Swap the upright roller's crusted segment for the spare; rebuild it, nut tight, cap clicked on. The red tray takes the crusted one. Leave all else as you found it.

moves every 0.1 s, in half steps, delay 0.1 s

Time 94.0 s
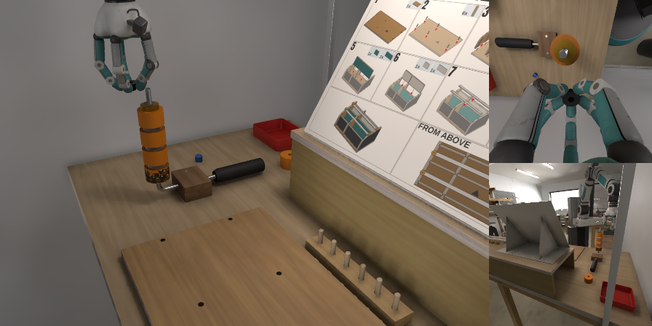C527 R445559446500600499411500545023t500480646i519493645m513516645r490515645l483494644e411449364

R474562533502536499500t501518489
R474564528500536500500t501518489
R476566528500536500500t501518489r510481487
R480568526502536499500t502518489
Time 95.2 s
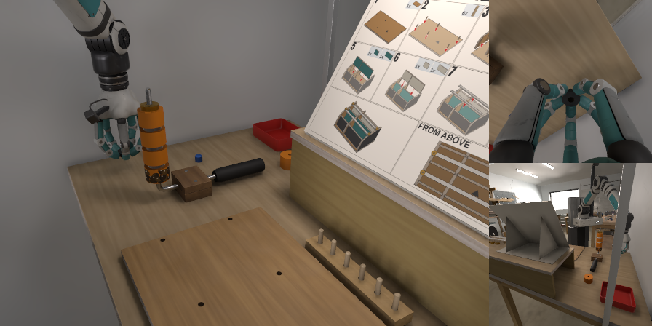C527 R433603461500600500467500594022t500480646i519494645m513515645r490515645l483494645e413472390

R501524497t502518489
R501518497t502518489i476505484
R501514497t501514492i481504489m490482488r507486491l511507493
Rt500505498i493502497m497493497r502495498l504503498
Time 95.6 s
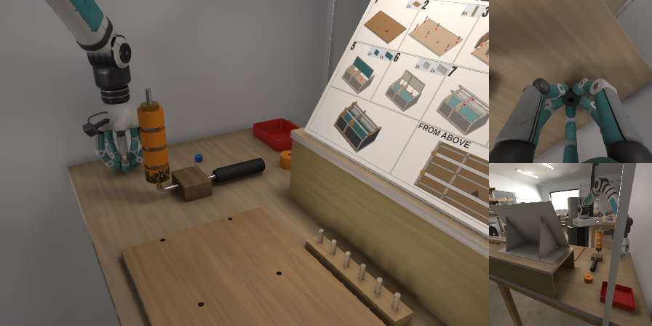C527 R433608461500600499471501596023t500480646i519493645m512516645r490515645l483494645e413475392

Rt500499500i500500501m501500500r500501500l499500500
Ri500499500m501500500
R499494498t500501499i499500499m500499499r500499499l500501499
Rt500501499r500499499
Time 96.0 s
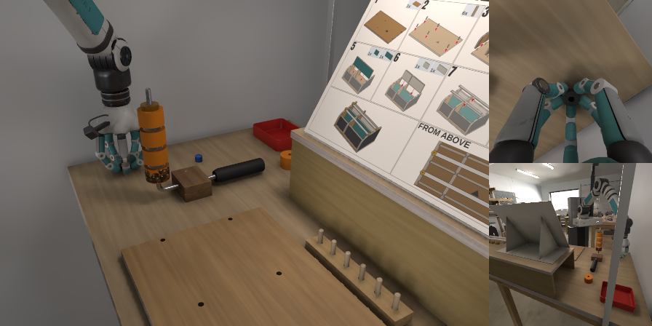C527 R433609462500600499471501596027t500478646i521493646m514517646r489517646l482493645e413474391

Rt500499499i500500499m501500499r499501499l499500500
Rt500495500i504498500m503504500r496504500l494499501
Rt500494500i506498500m503505500r494506501l491498501
Rt500495501m503505501l493499501
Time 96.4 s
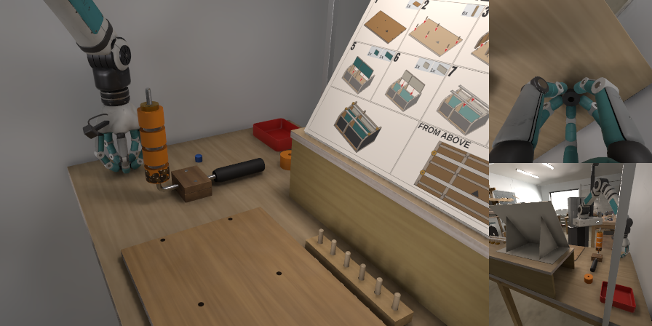C527 R433608462500600499471501596031t500476646i523492646m515519646r487518645l479492646e413474391

Ri503499501m501503501r497503501
Ri500500501
hold
hold
R501478497502502499500t500496500i504499500m502503500r498504500l496498500
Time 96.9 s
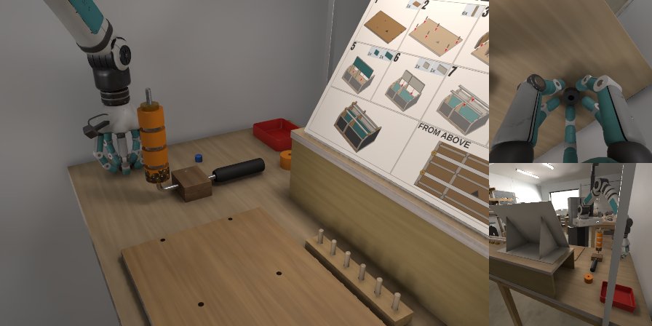C527 R433608462500600499471501596040t500472647i526491647m517523647r484522646l474492646e413474391

R503456497502506499500t500493500i507498500m504506500r495506500l493497500
R507426491501516502500t500492500i508497500m505507500r495507500l492497500
R513406483499524503500i506498500
R518394479500528500500
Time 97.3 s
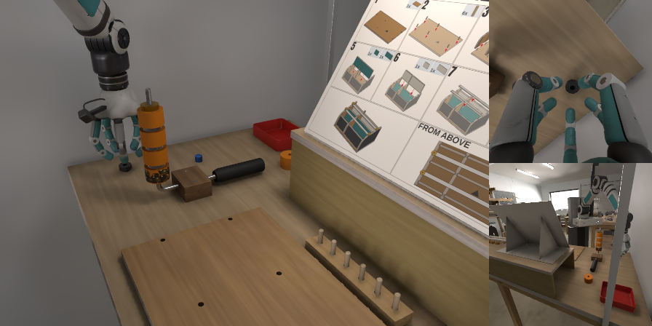C527 R434594460500600500481500598056t500464647i534489647m521529647r479529646l467489646e412466385

R520394474500530500500
R522394471500530500500
R523396469498530501500
R526396465498530501500
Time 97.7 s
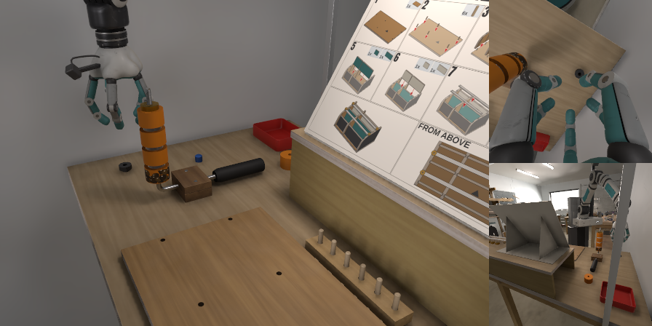C527 R438571454500600500504500600058t500463647i535489647m522530647r478530646l465488646e411454372

R531398461500530500500
R535402456500530500500
R539412450498530501500
R546432439498528501500
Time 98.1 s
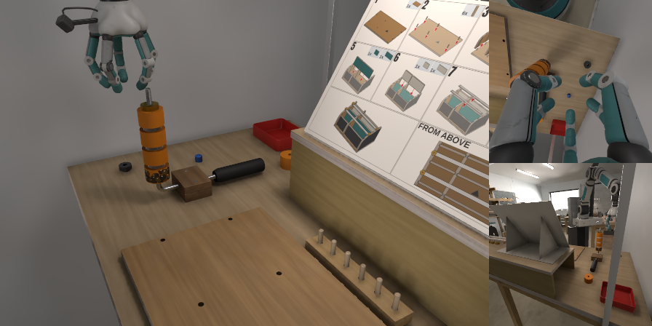C527 R446551445500600500526500596058t500463647i535489647m522530647r478530646l465488646e410446359

R552460432500526500500
R552506432500528500500
R546548439498528501500
R531566461497522499500
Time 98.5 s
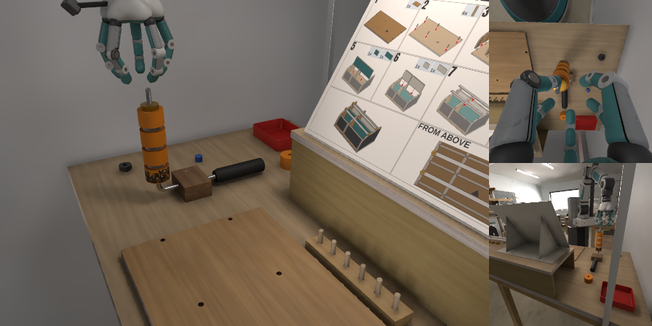C527 R456551432499600500546500589058t500463647i535489647m522530647r478530646l465488646e412443352

R513564483499514498500
R502554493
R501540496
R501522497
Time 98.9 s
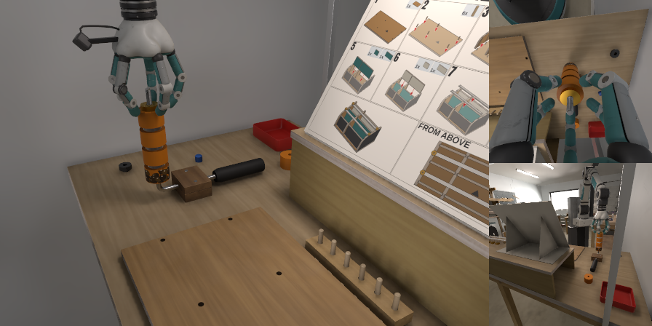C527 R458563430500600500551500586058t500463647i535489647m522530647r478530646l465488646e414445356

R499506498
hold
Rt500502500i498501500m499498500r501499500l501501500
Rt500505500i495502500m497495500r503496500l504502500
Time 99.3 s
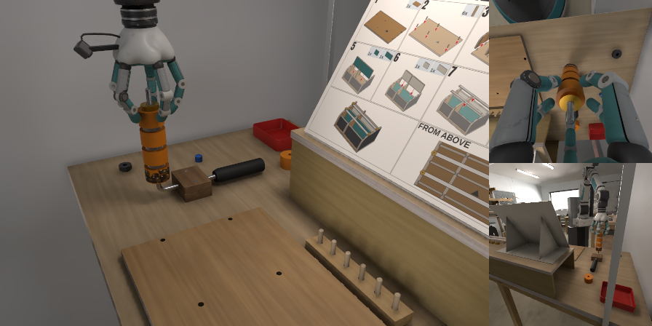C527 R458564430500600500551500586058t500463647i535489647m522530647r478530646l465488646e415445356

Rt500508500i492503500m495493500r505494500l507503500
Rt500510500i490503500m494492500r506492500l510503500
Rt500505500i495501500m496496500r503496500l504501500
Rt500501500m499499500r503496500l500499500
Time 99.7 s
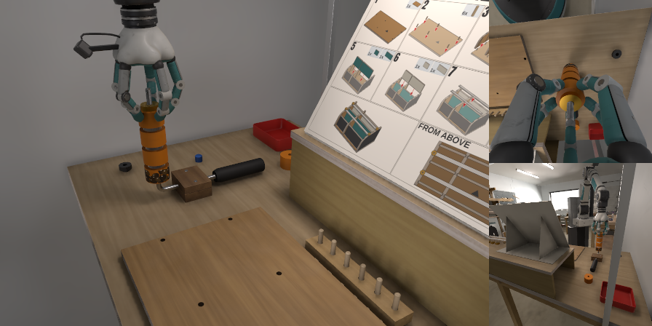C527 R458564430500600500551500586043t500471647i528491647m518524648r483524647l471491647e415445356

Rt500503498i495501498m496495497r502497498l505501498
Rt500508496i489503495m493490494r506492495l511504495
Rt500512495i484505492m490486492r509488493l517506493
Rt500512495l516506493
hold
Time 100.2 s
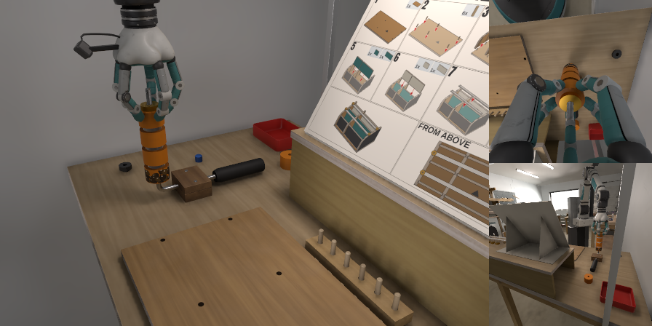C527 R458564430500600500551500586040t500472646i526492646m517523646r484523646l472491646e415445356

hold
R501482497
R501464497
R501438497
R499420498
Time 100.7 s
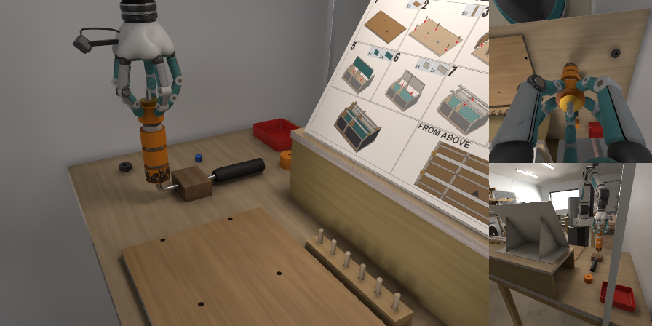C527 R458559430500600500551500586040t500472646i526492646m517523646r484523646l472491646e413444353

R499414498
R500424494
R496448482
R492474465
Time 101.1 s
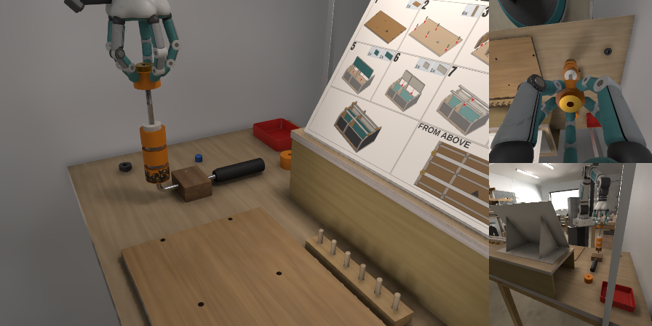C527 R458542429500600500551500586040t500472646i526492646m517523646r484523646l472491646e409440347

R486512448
R483542436
R482570437
R484586444
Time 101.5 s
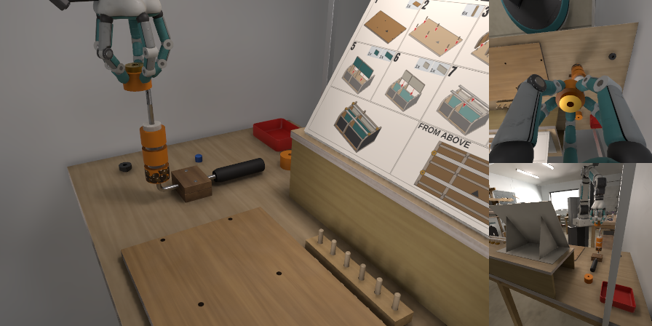C527 R455547418500600500551500586040t500472646i526492646m517523646r484523646l472491646e406438341

R487596452
R489598457
R490600461
R490602467
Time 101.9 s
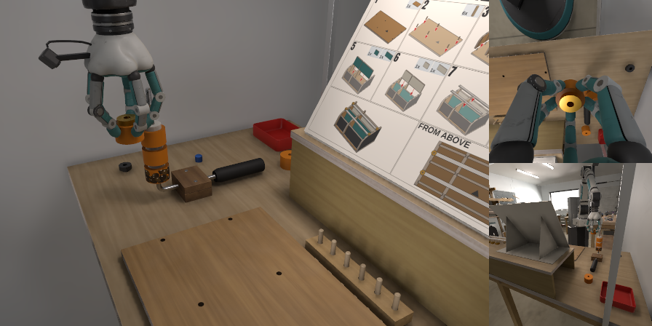C527 R452569408500600500551500586040t500472646i526492646m517523646r484523646l472491646e410440345

R492604471
R493602475
R496592482
R498578488i485503493r508488494l515506493
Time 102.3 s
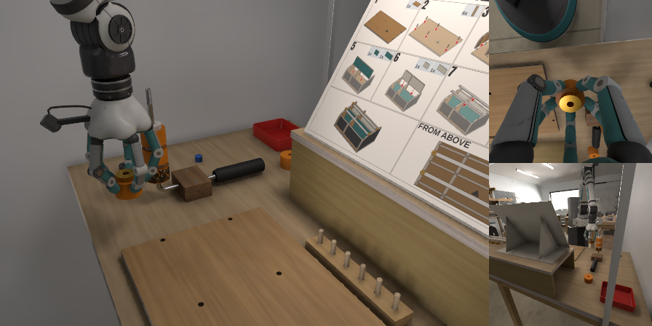C527 R451591402500600500551500586040t500472646i526492646m517523646r484523646l472491646e418446356

R498556494
R499536496
R499516498
hold
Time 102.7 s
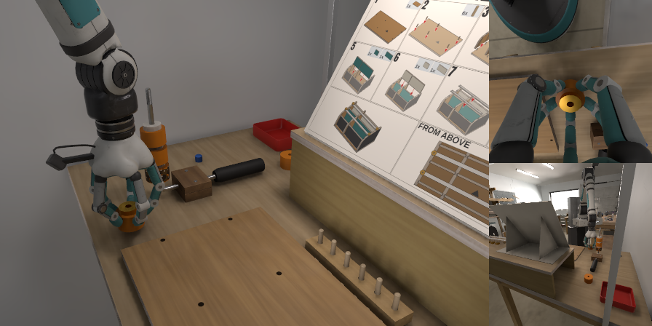C527 R450603401500600500551500586040t500472646i526492646m517523646r484523646l472491646e423451362

hold
hold
hold
R499504498
R499508498
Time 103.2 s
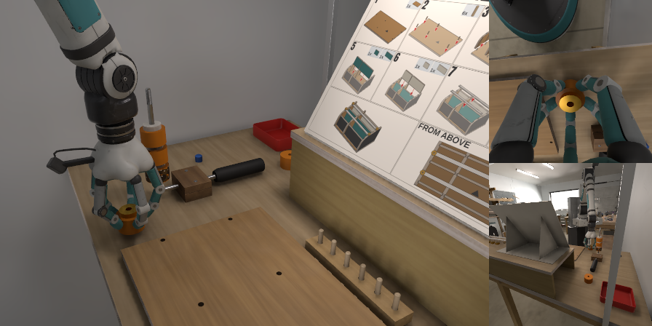C527 R450604401500600500551500586040t500472646i526492646m517523646r484523646l472491646e423451362

R502508499
R502508499t500508496i488502495m492491495r506491495l512505495
Rt500503499i496501499m497497499r502497499l504502499
Rt500499500i501500500m501500500r500501500l499500500
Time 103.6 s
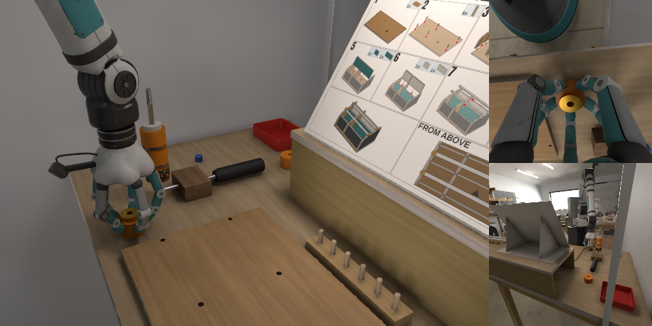C527 R451606402500600500551500586041t500472646i527491646m517523647r483523646l472491646e424452364

hold
Rt500499500m500500499r500501500
Rt500499500i500500499m500501500r499500500l499500500
R499498498t500497500i502499500m501502500r498502500l497499500
Rt500493500i507497500m504506500r496505500l493498500
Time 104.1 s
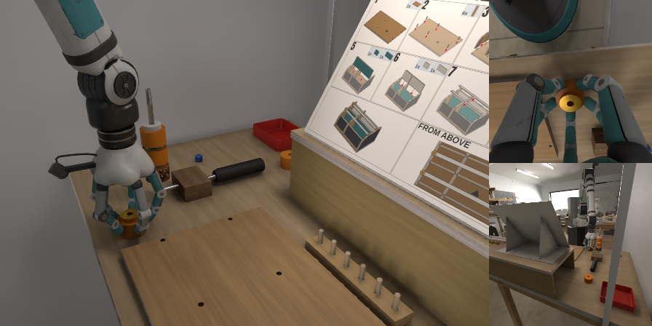C527 R451605402500600500551500586046t500470647i529491646m519525647r482525646l469490647e424452363

Rm503505500r496505500
Ri505498500l497499500
hold
hold
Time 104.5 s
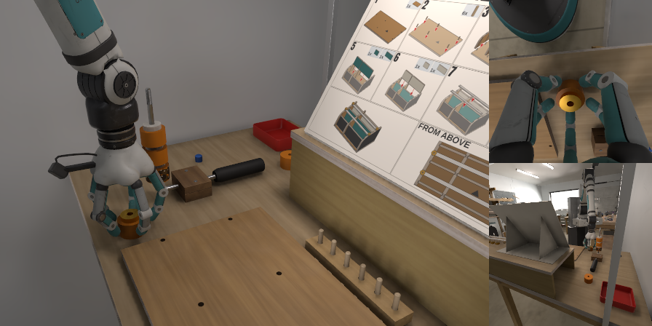C527 R451605402500600500551500586058t500463647i535488647m522530647r478530646l465489647e424452363

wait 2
R499480498
R499460498
R500436500
R501420504
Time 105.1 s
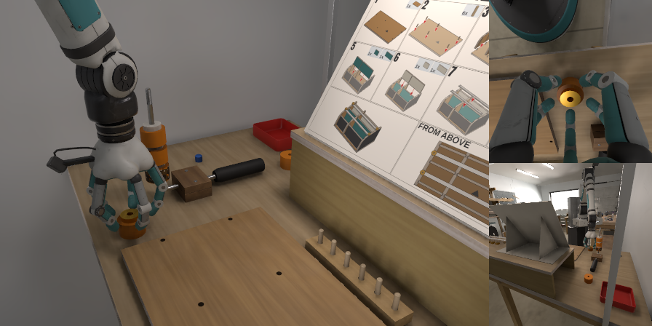C527 R450600401500600500551500586058t500463647i535488647m522530647r478530646l465489647e420448358

R503406509
R505398515
R507396521
R508398523
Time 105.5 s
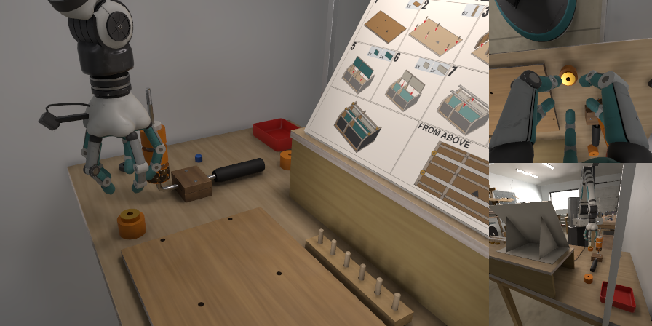C527 R451579404501600500551500586058t500463647i535488647m522530647r478530646l465489647e411441346

R510400528
R511400532
R512404540
R514412546
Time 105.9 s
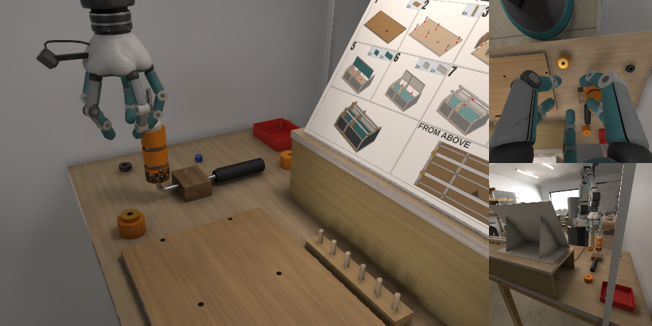C527 R453557411500600500551500586058t500463647i535488647m522530647r478530646l465489647e406438340

R517434553
R518462557
R517508553
R514548544
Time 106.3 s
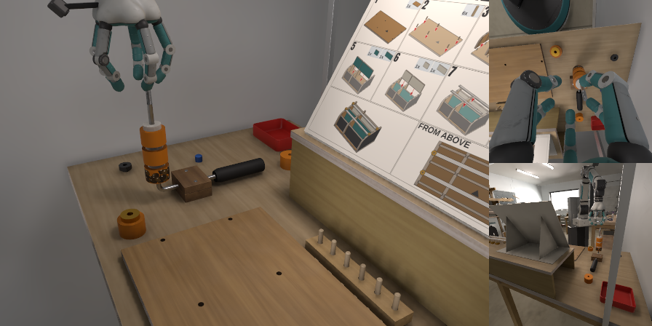C527 R457546423500600500551500586058t500463647i535488647m522530647r478530646l465489647e409440346

R509580531
R506592517
R504582505
R502566499
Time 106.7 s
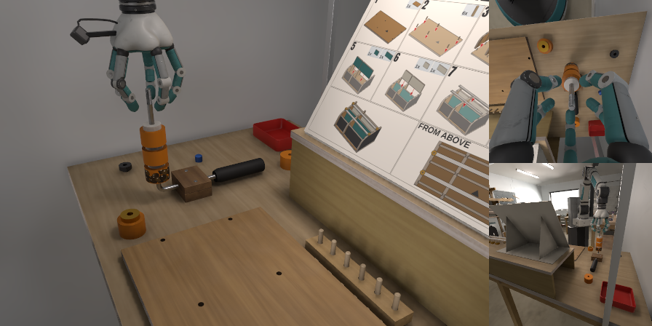C527 R458563429500600499551501586058t500463647i535488647m522530647r478530646l465489647e415446357

R499550498
R499538498
R499520498
hold
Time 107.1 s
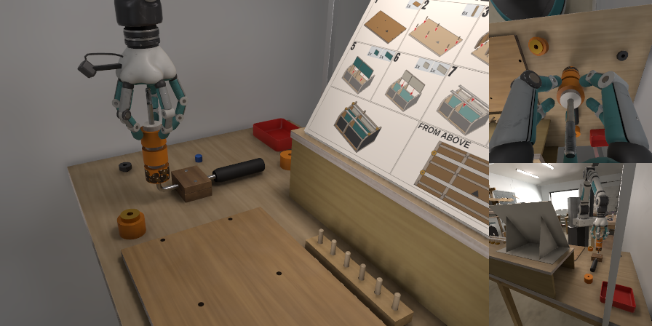C527 R458574430500600500551500586058t500463647i535488647m522530647r478530646l465489647e417448361

hold
Rt500502500i499501500m499498500r501499500l502500500
Rt500506500i495502500m497495500r503496500l505501500
Rt500509500i492503500m495493500r505493500l508503500
Rt500505500i490503500m496496500r506491500l510503500
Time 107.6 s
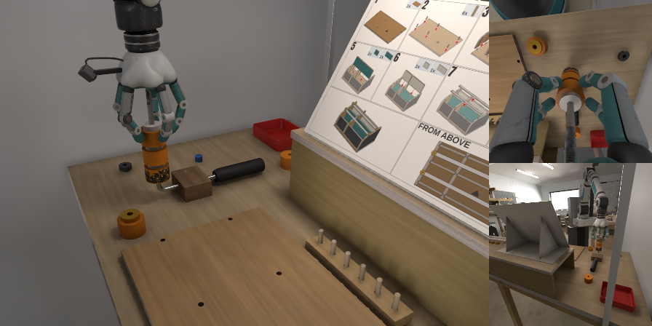C527 R458574430500600500551500586049t500468647i532490647m519526647r480527647l468490647e417448361

Rt500505500i495501500m496496500r503496500l505502500
Rt500501500i500500499m497496500r500500499l505502500
Rt500505498i494502497m496495497r504495497l505502497
Rt500509496i487504494m493490494r508490494l511504494
Rt500512495i483506493m491487492r510486493l515505492
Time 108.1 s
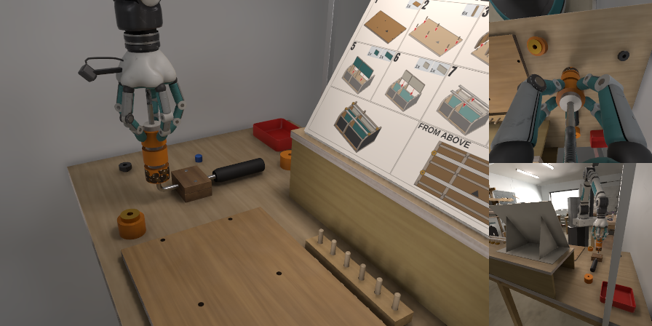C527 R458574430500600500551500586041t500472647i528491646m517523647r482524646l473492647e417448361

Rt500511495l515504493
Ri485506493
Rr510488494
hold
R501496497
R501484497
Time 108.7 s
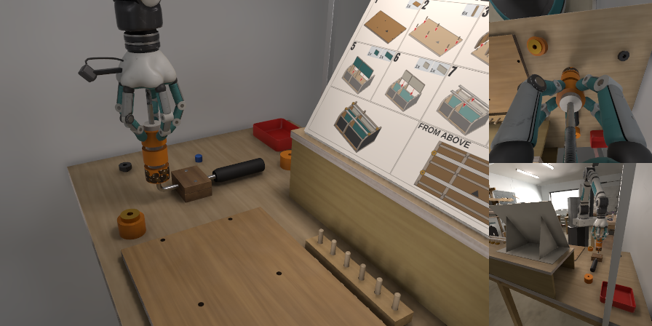C527 R458574429500600500551500586040t500473646i527491646m516523646r483523646l473492646e417448360

R499464498
R499438498
R501418497
R502406499
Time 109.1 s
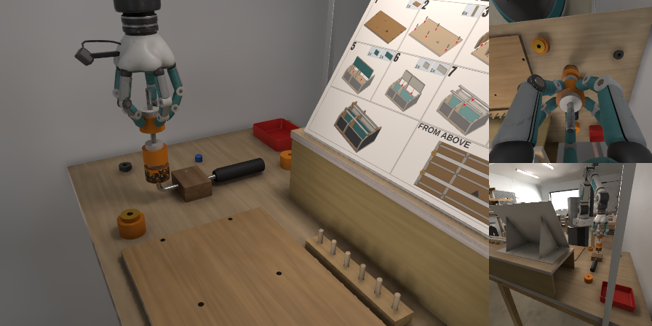C527 R458562429500600500551500586040t500473646i527491646m516523646r483523646l473492646e414445355

R500404500
R500414500
R501432502
R498460518
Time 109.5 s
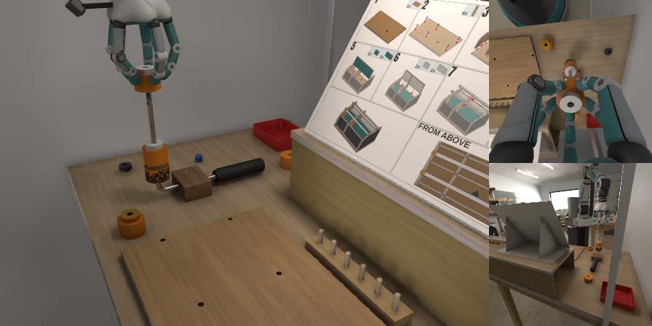C527 R458544430500600500551500586040t500473646i527491646m516523646r483523646l473492646e410441349

R495486534
R492520554
R489548565
R489572565
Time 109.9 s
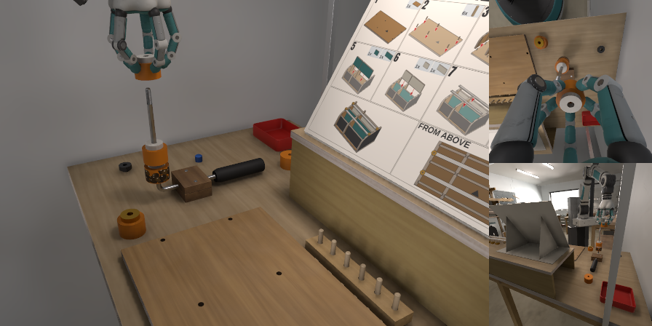C527 R457547441500600499551500586040t500473646i527491646m516523646r483523646l473492646e413445358

R490584561
R492590554
R492594550
R494598543i486507493r511488493l515502493
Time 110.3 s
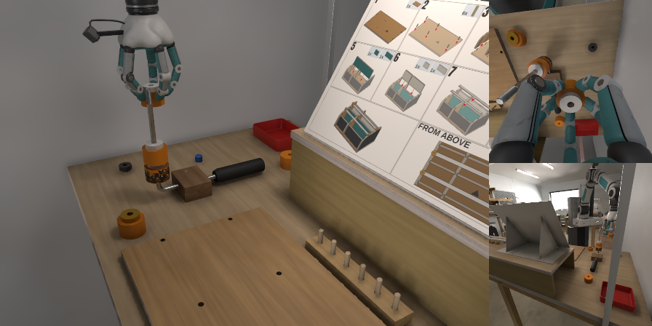C527 R454567454500600499551501586040t500473646i527491646m516523646r483523646l473492646e417456372

R495600538
R495600534
R496600529
R495592523
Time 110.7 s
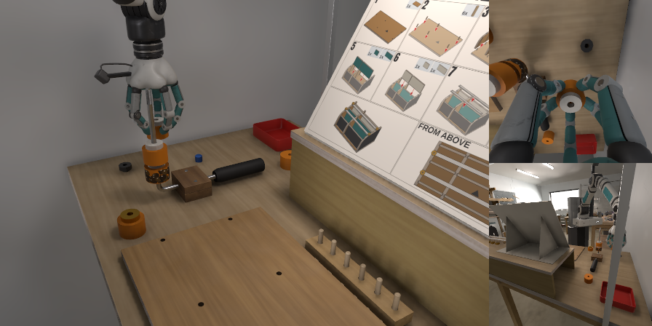C527 R453589462500600499551501586040t500473646i527491646m516523646r483523646l474491646e420469384

R497578514
R498556505
R500538500
R502516499
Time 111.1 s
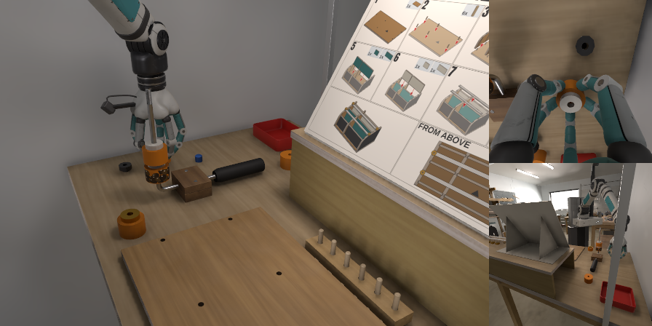C527 R453603464500600500551500586040t500473646i527491646m516523646r483523646l474491646e422477390

R501504497
hold
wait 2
R501502497
R501506497
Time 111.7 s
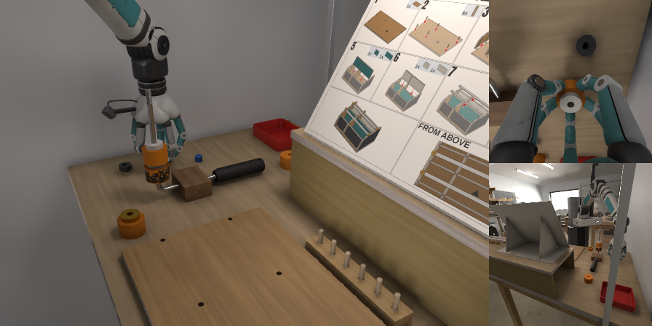C527 R453604464500600500551500586040t500473646i527491646m516523646r483523646l474491646e422477390

R499508498
R499506498t500507496i489505495m493490495r509491495l511502495
Rt500503499i496502499m498497499r503497499l504501499
Rt500499500i501500500m500501500r500501500l499500500
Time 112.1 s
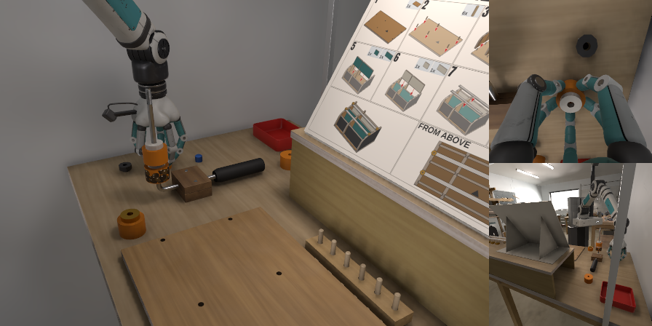C527 R453606464500600500551500586041t500472646i528491646m516523646r483523646l473491646e422478391

hold
Rt500499500m500500499r500501500
Rt500499500i501500500m500500499r500500499l499499500
Rt500497500i503499500m502502500r498502500l497499500
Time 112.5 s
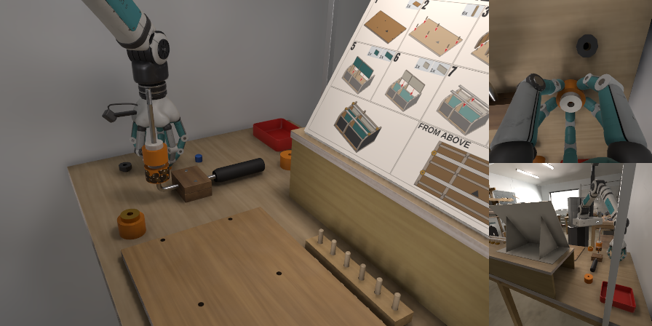C527 R453606464500600500551500586045t500470646i529490647m517525646r481525647l472491646e422478391

Rt500493500i507498500m505506500r496506500l493497500
Rl494498500
Ri504499500m503504500r498503500
hold
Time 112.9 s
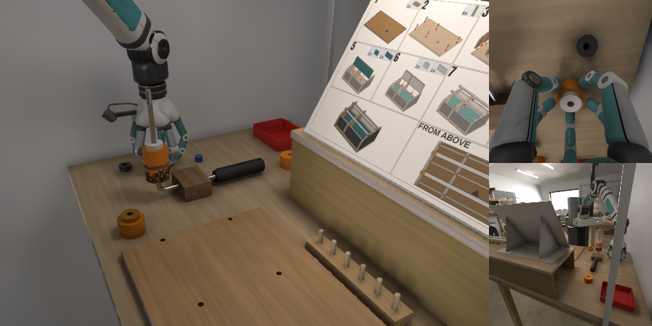C527 R453606464500600500551500586058t500464646i536489647m522530646r478530647l465489647e422478391

hold
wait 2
R501480497
R499460496t500498500i501499500m501501500r499501500l498499500
R488442490502500499500t500494500i505498500m503504500r497504500l495498500
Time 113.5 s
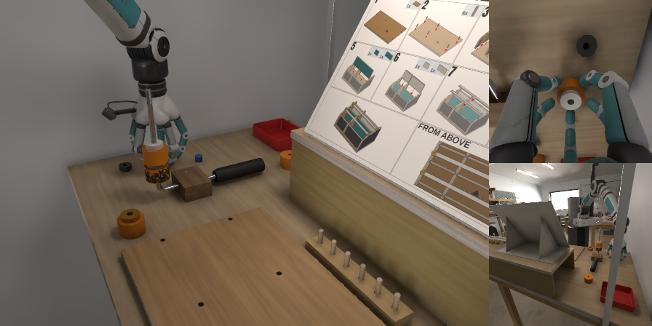C527 R453602464500600500551500586058t500463646i536489647m522530646r478530647l465489647e422476389

R471438478504500499500t500491500i508497500m505507500r495507500l492497500
R450446461506500498500t500489500i510497500m506509500r494509500l490497500
R434458445507500495500t500489500i511497500m507509500r493510500l489496500
R428468435507500495500t500489500i511496500m507510500r493510500l488496500
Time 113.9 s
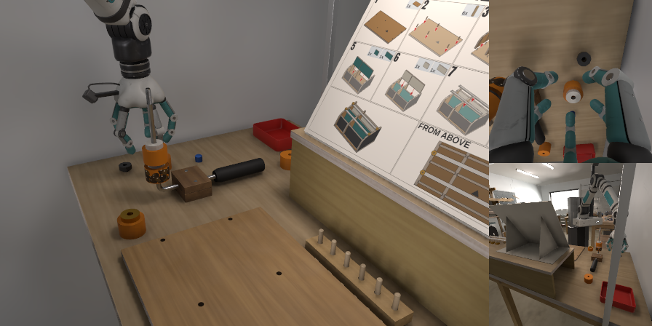C527 R443591456503600504551495586080t500451647i545485647m528539647r472538647l455485647e415462380

R429476428506500498500t500489500i512496500m507510500r493510500l488496500
R437482419506500498500t500492500
R449484412505500496500
R468486405505500496500
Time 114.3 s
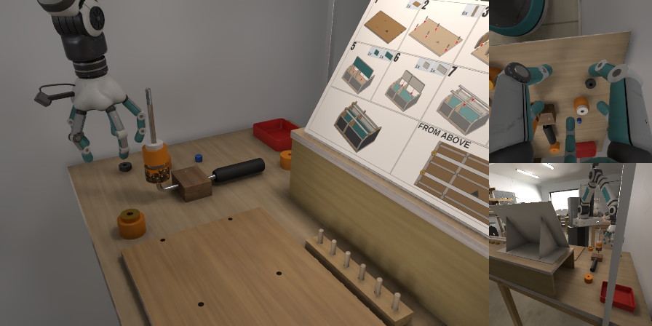C527 R429586439506599509551489585102t500441647i556482647m534548647r465548647l444482647e407449367

R490490402506500498500
R518496402506500498500
R544498408505500496500
R563500422505500496500
